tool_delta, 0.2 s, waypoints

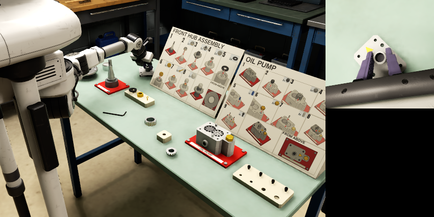R -73 684 1585, 27 80 53, 89 0 -46, 25. Base. Camera 717, 0 51 86, 100 -1 0

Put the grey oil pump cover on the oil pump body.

R499499497500500501475 B500500500
